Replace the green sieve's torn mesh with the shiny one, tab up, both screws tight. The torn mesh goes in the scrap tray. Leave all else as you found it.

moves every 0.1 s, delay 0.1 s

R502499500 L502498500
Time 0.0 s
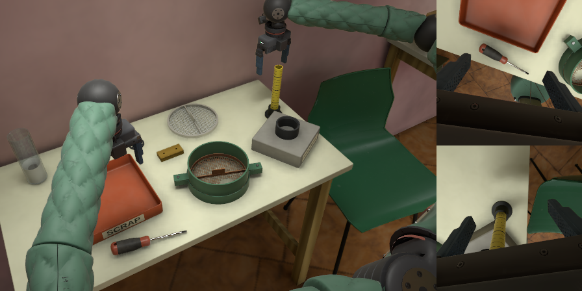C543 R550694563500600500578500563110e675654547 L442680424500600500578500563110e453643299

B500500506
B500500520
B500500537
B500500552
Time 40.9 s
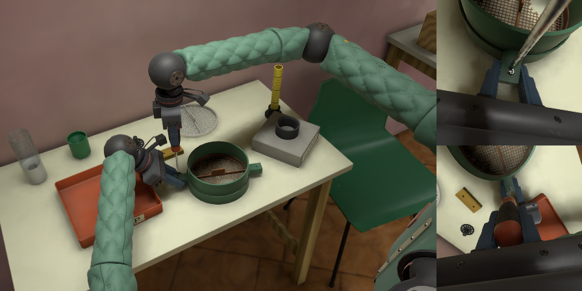C543 R473685460500600500494500400028e579648526 L475727461569571513519500402026e459700329

R501498500500557500500
R502498500500557500500e497498497
R502499500500557500500
R502498500500558500500e497497497
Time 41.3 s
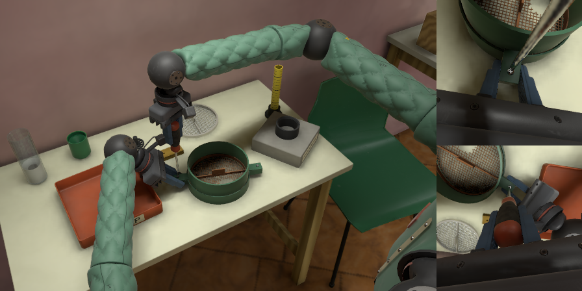C543 R473685460500600500431500428028e579646526 L475727461569571513519500402026e459700329

R502498500500557500500
R502498500500557500500e498498498
R502499500500557500500
R502498500500558500500e499495498
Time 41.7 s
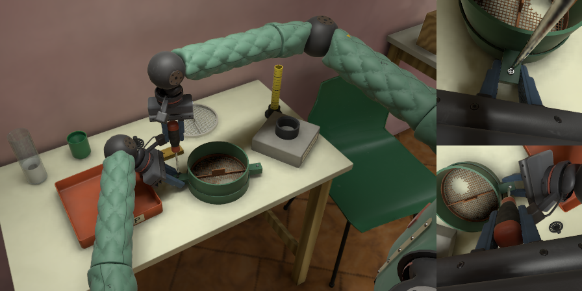C543 R473685460500600500400500501028e580644526 L475727461569571513519500402026e459700329

R502498500500557500500
R502497500500558500500
R501498500500557500500e498495497
R501498500500558500500
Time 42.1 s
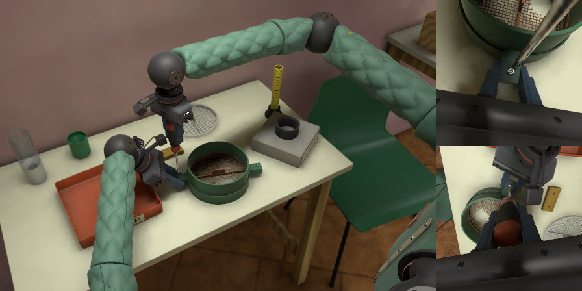C543 R473685460501600500431501572028e580641526 L475727460569571513519500402026e459700329

R502498500500558500500
R502498500500558500500e498496497
R501498500500557500500
R501498500500556500500e497494496
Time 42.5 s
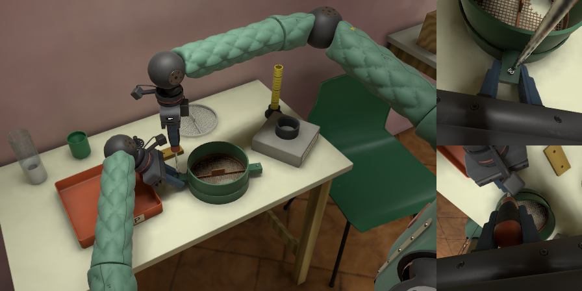C543 R473685460501600500506500600028e581636526 L475727461569571513519500402026e459700329

R501498500500556501500
R502498500500558501500e498492496
R502499500500557500500
R501498500500558500500e497492495
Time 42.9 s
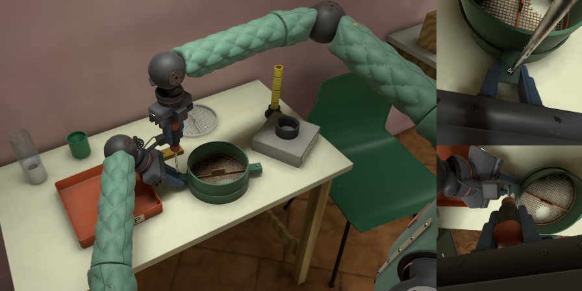C543 R473685460500600500582500558028e583630525 L475727461569571513519500402026e459700329

R501499500500554500500
R502502500500534500500
R502506500500510500500
R501504500500480500500e494511499
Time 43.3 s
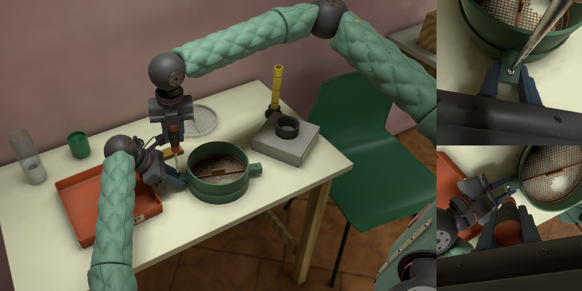C543 R473686460500600500599500511028e583628524 L475727460569571513519500402026e459700329

R502501500500457500500e493516500
R502501500500445500500
R502501500500443500500e494518501
R502501501499441499500
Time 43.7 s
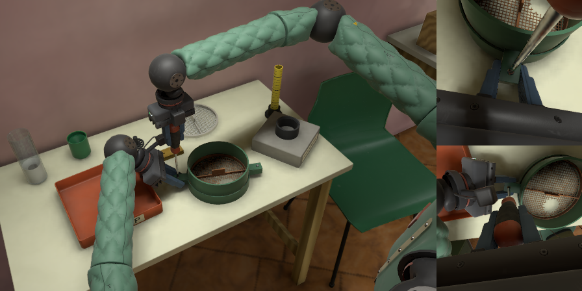C543 R473686460499600500571500570028e582632525 L475727461569571513519500402026e459700329

R502501500499441499500
R502501500499442499500e494517500
R502501500500443500500
R502501500499441499500
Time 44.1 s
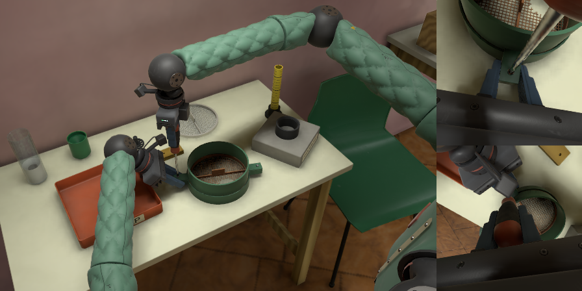C543 R473686460500600500507500600028e582636525 L475727460569571513519500402026e459700329

R502501500499442499500e493518499
R502501500499441499500
R503501500500442499500e494516499
R502501500500442499500e493515498
